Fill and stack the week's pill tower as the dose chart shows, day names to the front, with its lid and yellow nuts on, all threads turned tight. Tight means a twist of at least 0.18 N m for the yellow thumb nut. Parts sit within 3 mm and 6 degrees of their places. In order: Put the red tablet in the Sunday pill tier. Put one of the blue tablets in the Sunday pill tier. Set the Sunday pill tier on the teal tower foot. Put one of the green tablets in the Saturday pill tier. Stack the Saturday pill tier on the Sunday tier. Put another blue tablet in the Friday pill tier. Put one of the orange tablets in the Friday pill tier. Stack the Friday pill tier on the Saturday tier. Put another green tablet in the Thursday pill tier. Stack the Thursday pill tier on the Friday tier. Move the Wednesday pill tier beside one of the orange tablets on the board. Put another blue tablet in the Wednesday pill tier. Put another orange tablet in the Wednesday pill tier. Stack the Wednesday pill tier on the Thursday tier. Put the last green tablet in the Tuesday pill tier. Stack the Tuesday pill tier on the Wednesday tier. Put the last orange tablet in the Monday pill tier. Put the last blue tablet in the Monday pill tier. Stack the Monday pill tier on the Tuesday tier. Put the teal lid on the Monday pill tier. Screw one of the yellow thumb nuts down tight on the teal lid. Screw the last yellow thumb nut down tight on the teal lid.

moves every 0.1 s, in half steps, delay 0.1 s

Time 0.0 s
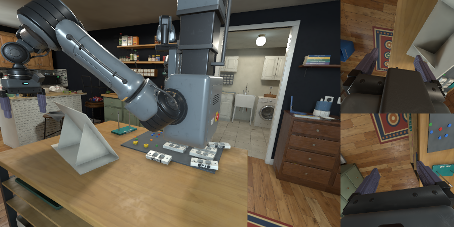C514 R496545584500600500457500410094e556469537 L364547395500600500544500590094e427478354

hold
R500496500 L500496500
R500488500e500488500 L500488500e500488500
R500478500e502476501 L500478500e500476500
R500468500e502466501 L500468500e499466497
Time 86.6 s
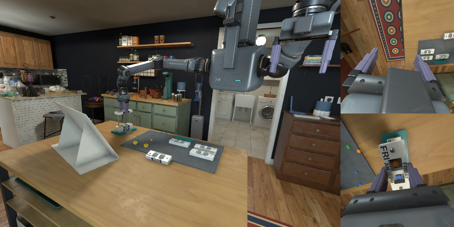C514 R413574539500600500416500554050e471479575 L583499361500600500427500568094e640430409

hold
R500510500
R500522500
R500540500
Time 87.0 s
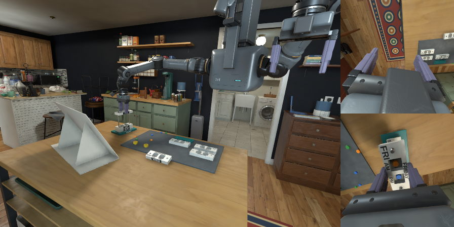C514 R413577539500600500416500554050e471480574 L583499361500600500427500568094e640430409

R497558501
R499570502
R500572500
R500558500
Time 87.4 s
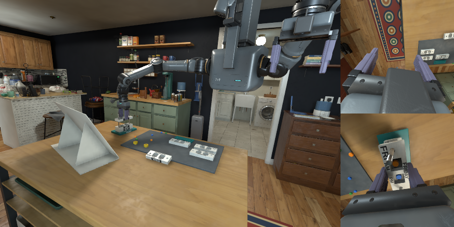C514 R412591539500600500416500554050e470487570 L583499361500600500427500568094e640430409

R500542500
R500526500
R500516500
hold
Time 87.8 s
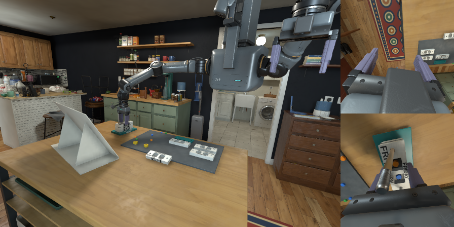C514 R412598539500600500416500554050e470491568 L583499361500600500427500568094e640430409

hold
hold
R500502500500500500512
hold
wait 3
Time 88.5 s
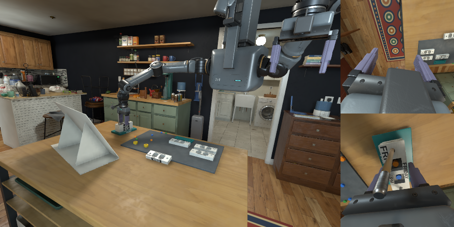C514 R412598539500600500416500554062e470491568 L583499361500600500427500568094e640430409

hold
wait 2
R500488500
R500470500
R500446500
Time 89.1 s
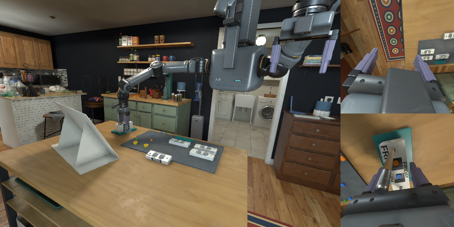C514 R412595539500600500416500554062e471489569 L583499361500600500427500568094e640430409

R500424500
R502408496
R506406492500498500500
R526424470501492498500
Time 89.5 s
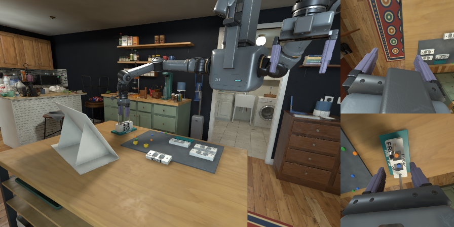C514 R413576538499600499416500554062e471480575 L583499361500600500427500568094e640430409

R547450445501486498500
R559484429500472500500
R562514428500458500500
R561540430501448498500
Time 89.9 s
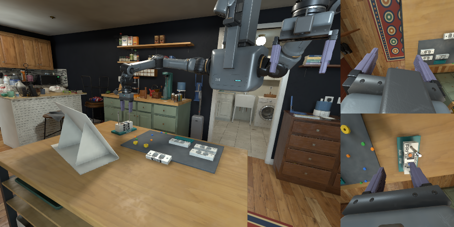C514 R425572524500600500406500535062e472478575 L583499361500600500427500568094e640430409

R555556433501444498500
R550568442500442500500
R547572445500442500500
R546574447500444500500
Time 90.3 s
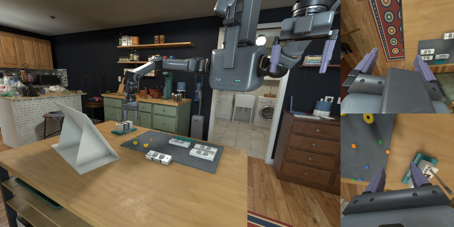C514 R436586510500600501400500491062e470482565 L583499361500600500427500568094e640430409

R543574448498448499500
R540572455498460499500
R533566460500474500500
R521550475500486500500
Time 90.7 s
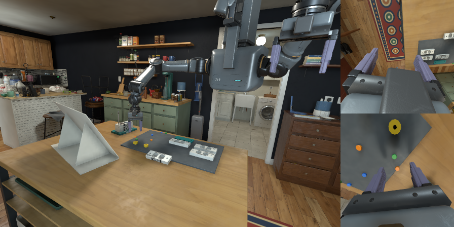C514 R445602500500600501408500461062e470489554 L583499361500600500427500568094e640430409

R508530488
R501514498
hold
hold
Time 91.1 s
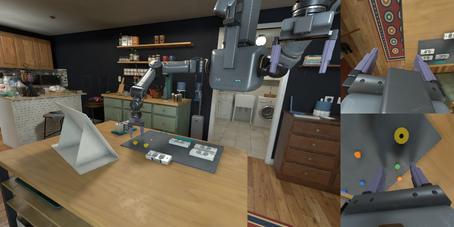C514 R446606498500600500409500459062e470491551 L583499361500600500427500568094e640430409

hold
hold
R500508500500500500471
R500518500
R502522501
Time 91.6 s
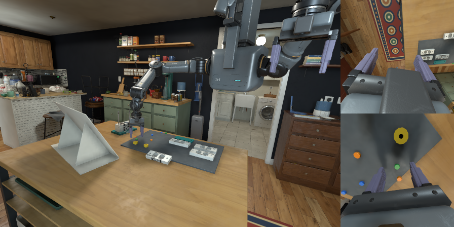C514 R446608498500600500409500459058e470492551 L583499361500600500427500568094e640430409

R502520501
R499512502
hold
hold
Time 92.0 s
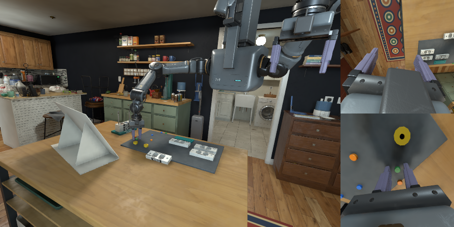C514 R446611498500600500409500459033e471494550 L583499361500600500427500568094e640430409

hold
hold
hold
R500500500500500500480
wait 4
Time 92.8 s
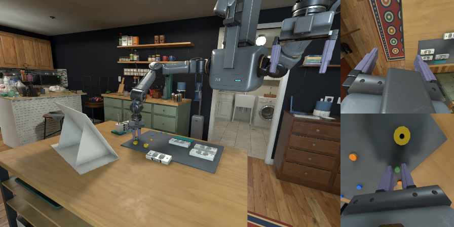C514 R446611498500600500409500459014e471494550 L583499361500600500427500568094e640430409

hold
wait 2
R500488500
R504476500e498478508
R524468496500498500500
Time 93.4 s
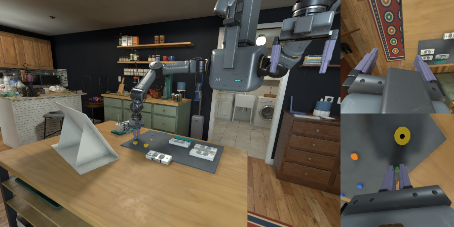C514 R446608498500600500409500459014e470492551 L583499361500600500427500568094e640430409

R554468490500496500500
R577480488500490500500
R593492487500484500500e499506511
R601498485500476500500e500514504
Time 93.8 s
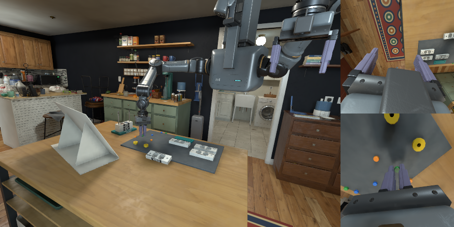C514 R462603496500600500412500452014e470489554 L583499361500600500427500568094e640430409

R601500485500470500500e501508494
R598500486500468500500e502500479
R599500484501468498500
R601502485501468498500
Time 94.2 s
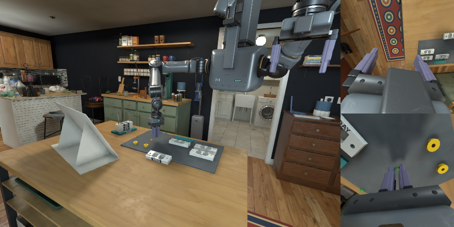C514 R484603492500600500426500433014e470490550 L583499361500600500427500568094e640430409

R599500484500468500500
R598500486500468500500
R598500486501470498500
R596502485501472498500
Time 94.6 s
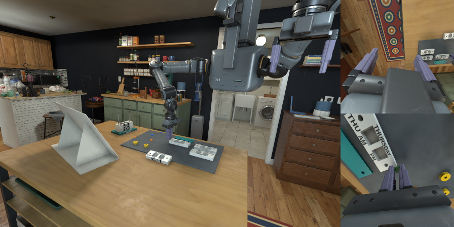C514 R506603489500600500445500417014e472492539 L583499361500600500427500568094e640430409

R591504486499476497500
R571508490500484500500
R547510494500490500500
R524512496
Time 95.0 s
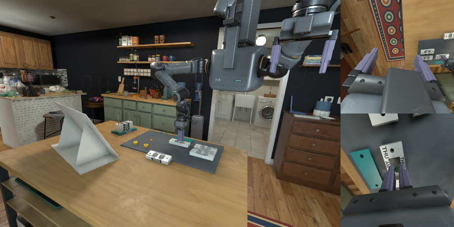C514 R522605486500600500457500410014e476496528 L583499361500600500427500568094e640430409

R509514500
R501510498
hold
hold
